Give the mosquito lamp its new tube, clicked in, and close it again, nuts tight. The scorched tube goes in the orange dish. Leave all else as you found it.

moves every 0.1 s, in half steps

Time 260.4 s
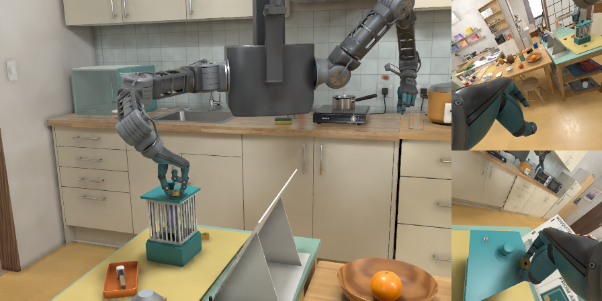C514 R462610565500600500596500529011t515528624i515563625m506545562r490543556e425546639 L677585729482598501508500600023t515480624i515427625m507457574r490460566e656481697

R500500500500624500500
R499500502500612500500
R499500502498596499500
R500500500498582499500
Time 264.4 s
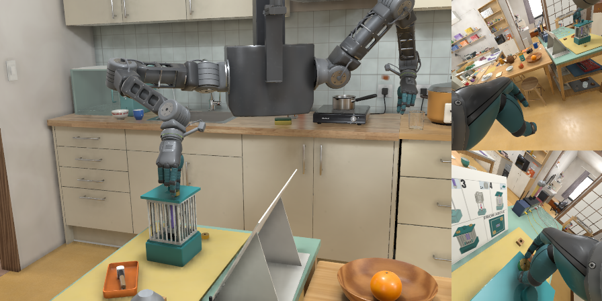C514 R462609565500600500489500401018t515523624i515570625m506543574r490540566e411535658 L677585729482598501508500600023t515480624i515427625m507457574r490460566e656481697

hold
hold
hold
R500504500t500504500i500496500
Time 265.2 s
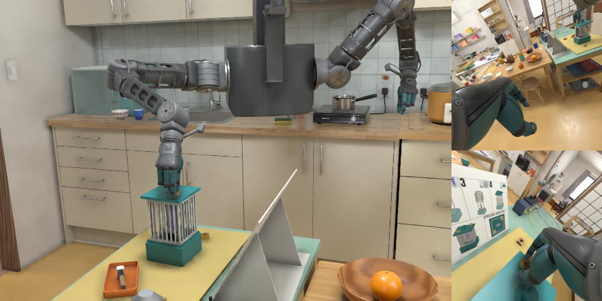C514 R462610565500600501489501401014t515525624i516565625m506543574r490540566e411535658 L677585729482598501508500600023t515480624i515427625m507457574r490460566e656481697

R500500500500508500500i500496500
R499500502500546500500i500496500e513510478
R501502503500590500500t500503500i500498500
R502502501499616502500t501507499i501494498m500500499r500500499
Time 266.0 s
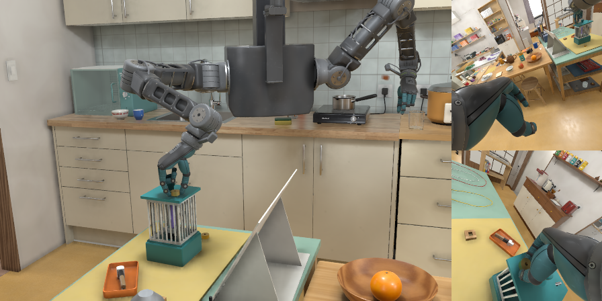C514 R462610565501600500401501485011t514527624i515562625m507543570r490540562e428536637 L677585729482598501508500600023t515480624i515427625m507457574r490460566e656481697

R503498502502626501500m500500497
R503498502502626501500t503512497m500500497r500500497e573514451
R503498502502624501500e568506459
R504498500502624501500m500500497r500501497e561506468
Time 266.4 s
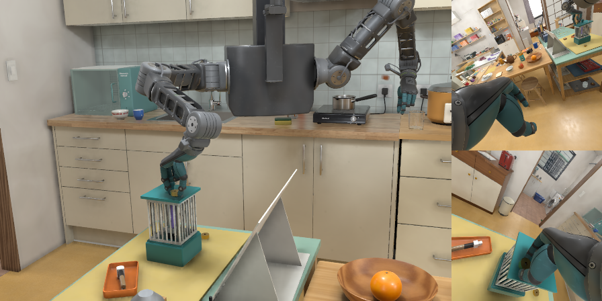C514 R462610566500600500426500567010t515528624i515563625m507543567r490540559e443538626 L677585729482598501508500600023t515480624i515427625m507457574r490460566e656481697

R503498499502624501500
R504498498502624501500m500500497r500501498e530524485 Le500500500
R504498498500624500500
R503498499500624500500
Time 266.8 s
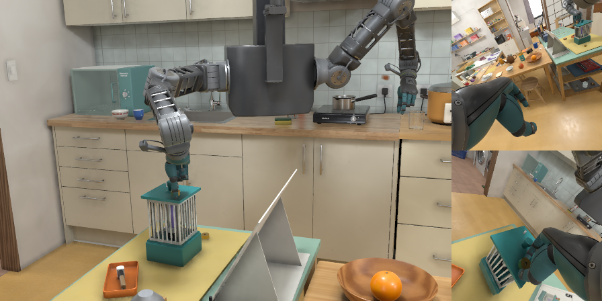C514 R462610565500600500506500600010t515528624i515563625m507544564r490541557e449542623 L678585729482598501508500600023t515480624i515427625m507457574r490460566e656481697

R501498498502624501500t501511497m500501499r500502499
R499498497502624501500
R501498498500624500500
R498498499500624500500
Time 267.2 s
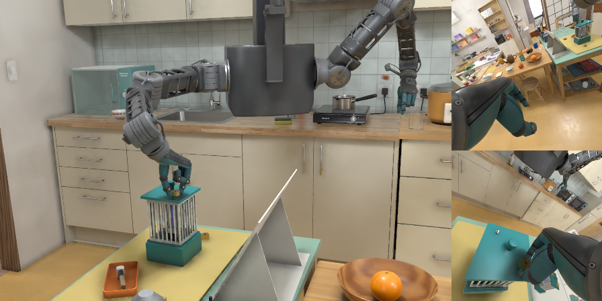C514 R462610565500600500581500559011t515528624i515563625m507544563r490543556e436545630 L677585729482598501508500600023t515480624i515427625m507457574r490460566e656481697

R498498499500624500500
R498498499500624500500
R498498499500622500500
R498498499500610500500
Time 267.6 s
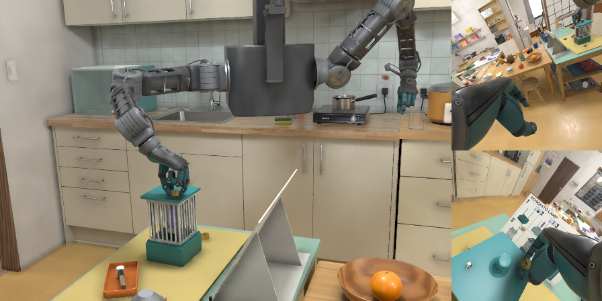C514 R463610565500600501597501476011t515528624i515563625m507544563r490543556e417543648 L678585729482598501508500600023t515480624i515427625m507457574r490460566e656481697

R498498499497596501500
R498498499497582501500
R498498499498552499500
hold
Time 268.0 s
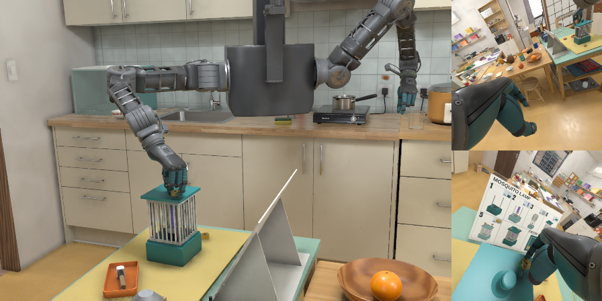C514 R463610565501600500575500434011t514528624i515563625m507544563r490543556e410541658 L678585729482598501508500600023t515480624i515427625m507457574r490460566e656481697

hold
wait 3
R497496501
R496496500
hold
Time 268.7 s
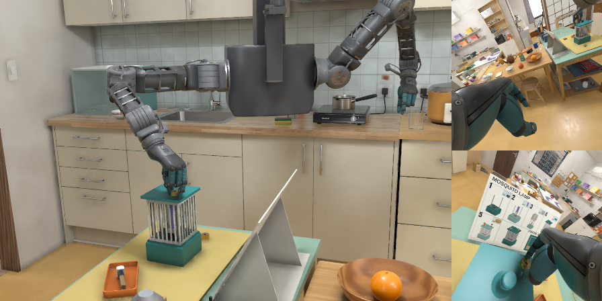C514 R462610565501600500575500434011t515528624i515563625m507544563r490543556e410541659 L678585729482598501508500600023t515480624i515427625m507457574r490460566e656481697

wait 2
Rt501506499i501494499
R497494501t499500500i500499500
R497488501t500498500i500502500
R497482498500496500500t500495500i500503499
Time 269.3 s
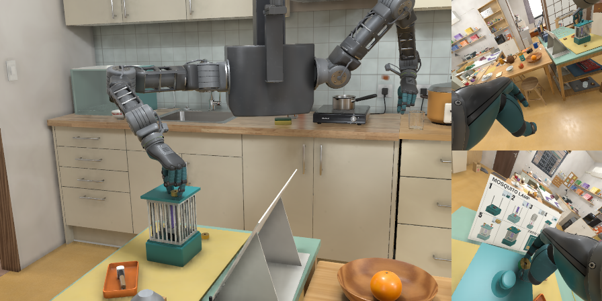C514 R462609565501600500575499434013t515527624i515565626m507544563r490543556e410541659 L678585729482598501508500600023t515480624i515427625m507457574r490460566e656481697

R498484499500466500500
R502490501500432500500t500498500e520514463
R503494499500410500500i500503500m500499504r500498504e534516443
R503494499500394500500m500500506r500497506
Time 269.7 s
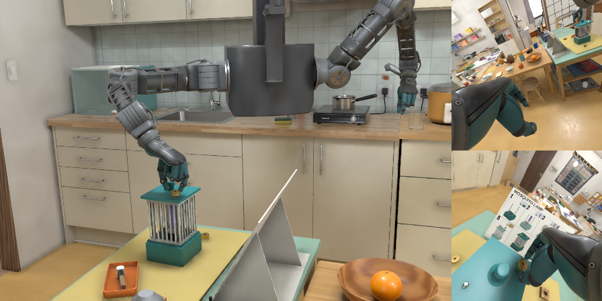C514 R462607565500600500595500469017t515523624i515568625m507544564r490543556e413543653 L677585729482598501508500600023t515480624i515427625m507457574r490460566e656481697

R503494499500382500500m500500506r500497507
R503498499500376500500m499500506r500499506
R502502501500374500500m499499505r500500504
R502502501500374500500
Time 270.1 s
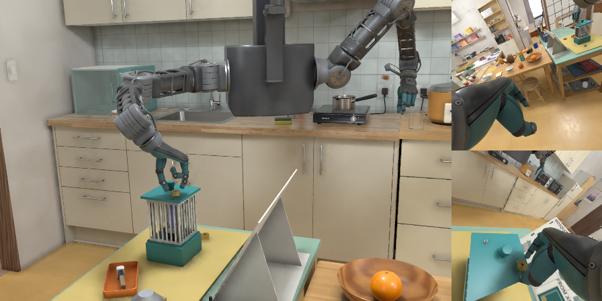C514 R462606565501600499586500551018t515524624i515570625m506543572r490540565e430545635 L677585729482598501508500600023t515480624i515427625m507457574r490460566e656481697

R500502500500376500500m500500502r500500501
R500502500501376503500r500500501
R500502500501374503500
R498500499498374503500e536474482 Le499500502
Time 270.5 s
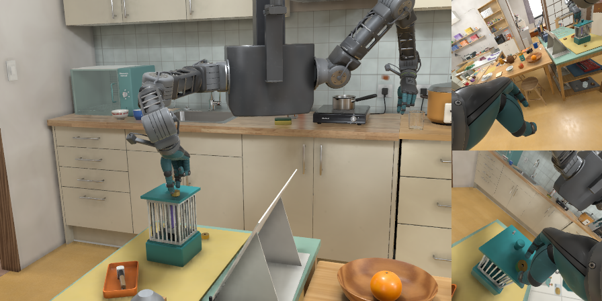C514 R462606565502600500515499599018t515524624i515570625m506543574r490540566e447545624 L678585729482598501508500600023t515480624i515427625m507457574r490460566e656481697

R498500499498374503500
R498500499499376502500
R498502499499376502500
R498502499500376500500
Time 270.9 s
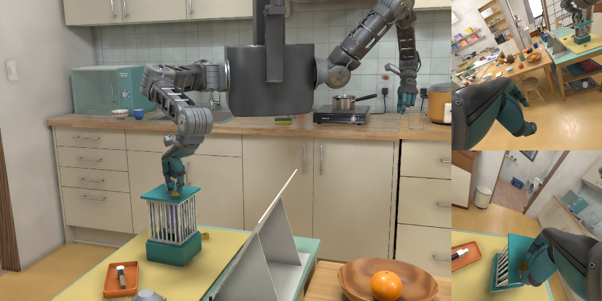C514 R462607565501600500432500574018t515524624i515570625m506543574r490540566e445538625 L678585729482598501508500600023t515480624i515427625m507457574r490460566e656481697

R497500501500376500500e447458534
R497500501500376500500
R497500501498376499500
R499502502501376498500
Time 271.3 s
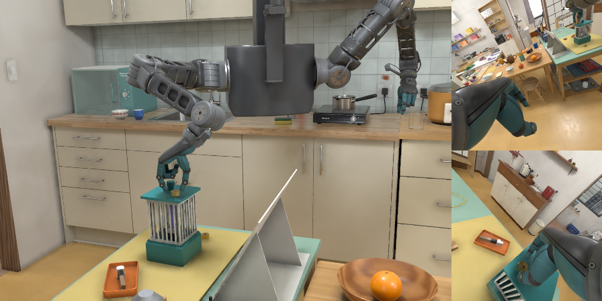C514 R461607565500600500400500494018t515524624i515570625m506543574r490540566e433531633 L678585729482598501508500600023t515480624i515427625m507457574r490460566e656481697

R500502500501376498500
R500504500499376497500
R500508500499378497500
R499510502499384497500
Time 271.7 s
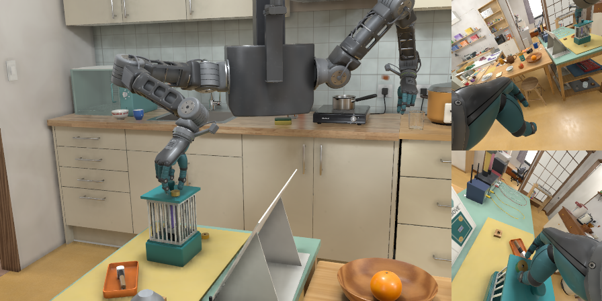C514 R462608565500600501442501419018t515524624i515570625m506543574r490540566e417532649 L677585729482598501508500600023t515480624i515427625m507457574r490460566e656481697

R498510499499396497500
R497506498498432496500
R498502496497472498500
R499500497
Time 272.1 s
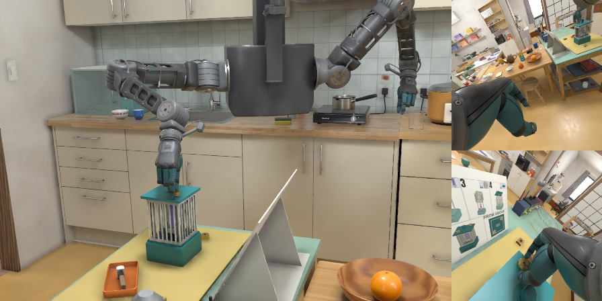C514 R462609565500600500489500401018t515524624i515570625m506543574r490540566e410536658 L677585729482598501508500600023t515480624i515427625m507457574r490460566e656481697

hold
hold
hold
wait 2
R500502500
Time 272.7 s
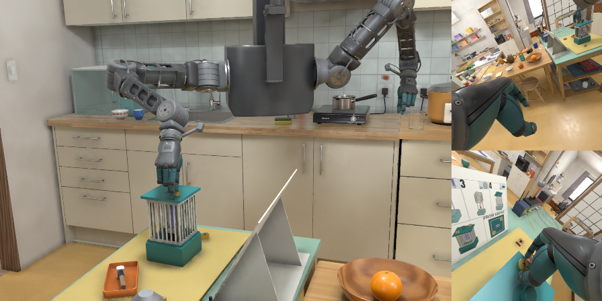C514 R462609565500600500489500401018t515524624i515570625m506543574r490540566e410536658 L677585729482598501508500600023t515480624i515427625m507457574r490460566e656481697

hold
hold
hold
R503502502503500499500t501504500i500497500
R508504502
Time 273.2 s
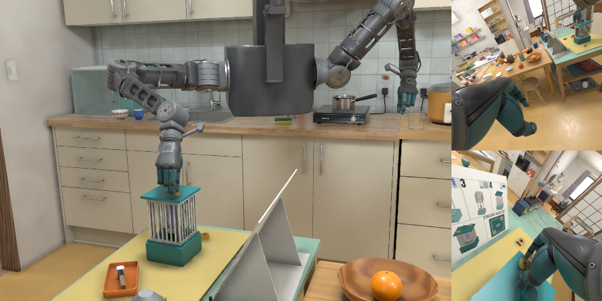C514 R462609565500600501489501401016t515526624i515569625m506543574r490540566e411536658 L677585729482598501508500600023t515480624i515427625m507457574r490460566e656481697

Rt500504500
R502502501t500503500i500497500
Rt500498500i500497500
R500500500499508502500i500497500
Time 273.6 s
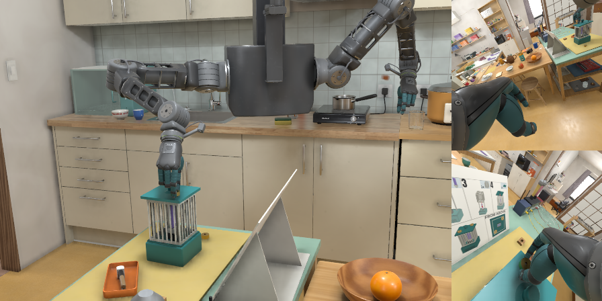C514 R463610565500600501488501401013t515527624i516566625m506543574r490540566e411536658 L677585729482598501508500600023t515480624i515427625m507457574r490460566e656481697

R500500500499546502500i500496500e514510476
R502502501500590500500t500504500i500498500
R501502503502616501500t501509498i501494498m500500498r500500498
R501500503501622503500t501513497i501489496m500500497r500500497
